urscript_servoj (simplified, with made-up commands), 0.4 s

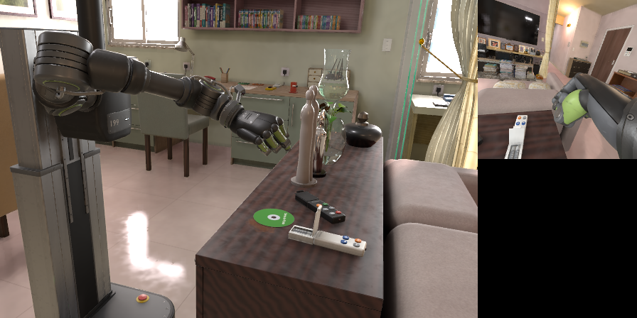R joints 121 46 57 113 -144 -60 132, 608 -82 259, 55 30 -78, 76 -57 32, 0, tips 23 47 76, 21 53 110, 6 50 71, -12 46 64, -27 43 58. Torso joints 687. Camera 751 -879 483, -29 91 -30, 95 31 3
servoj([2.1048, 0.8073, 0.9878, 1.9657, -2.5160, -1.0505, 2.3125])
rq_move(255)
set_thumb([0.023, 0.047, 0.076])
set_index([0.021, 0.053, 0.110])
set_middle([0.006, 0.050, 0.071])
set_ring([-0.012, 0.046, 0.064])
set_little([-0.027, 0.043, 0.058])
set_torso([0.687])

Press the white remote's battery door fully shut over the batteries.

servoj([1.9692, 0.5536, 0.9460, 1.6651, -2.5510, -0.8972, 2.1101])
set_index([0.021, 0.053, 0.111])
set_middle([0.006, 0.050, 0.072])
set_little([-0.027, 0.043, 0.059])
